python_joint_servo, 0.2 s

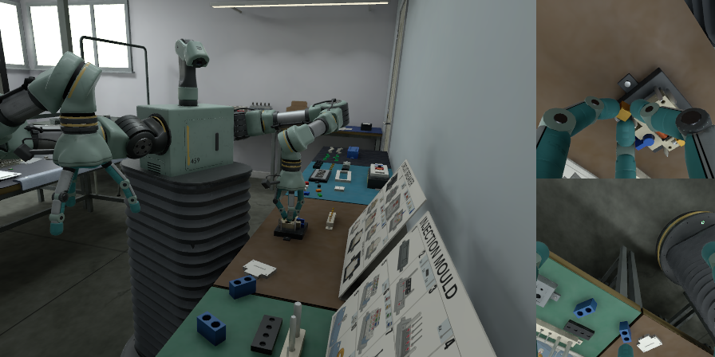R joints 154 86 -126 115 -135 149 30, 313 -477 241, 0 0 -100, -49 87 0, 142, tips 0 -82 147, 71 41 147, -71 41 147. L joints 102 30 -106 126 -114 91 -102, 379 100 85, 1 0 -100, -98 -18 -1, 12, tips 0 14 146, 13 -7 146, -11 -7 147. Torso joints 320. Base. Camera 958 -755 485, -59 76 -26, 78 62 4
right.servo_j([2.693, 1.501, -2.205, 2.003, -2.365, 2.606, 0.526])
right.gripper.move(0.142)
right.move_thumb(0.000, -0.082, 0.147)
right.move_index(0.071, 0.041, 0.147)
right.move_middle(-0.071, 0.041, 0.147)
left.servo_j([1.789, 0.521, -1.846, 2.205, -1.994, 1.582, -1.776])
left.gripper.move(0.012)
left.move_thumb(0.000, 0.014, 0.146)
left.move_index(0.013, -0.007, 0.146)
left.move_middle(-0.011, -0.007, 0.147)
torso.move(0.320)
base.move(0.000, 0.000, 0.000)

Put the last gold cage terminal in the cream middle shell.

right.servo_j([2.691, 1.500, -2.206, 2.000, -2.364, 2.604, 0.526])
left.servo_j([1.803, 0.607, -1.904, 2.322, -2.018, 1.541, -1.975])
left.gripper.move(0.000)
left.move_thumb(0.000, 0.013, 0.146)
left.move_index(0.012, -0.007, 0.146)
left.move_middle(-0.010, -0.005, 0.146)
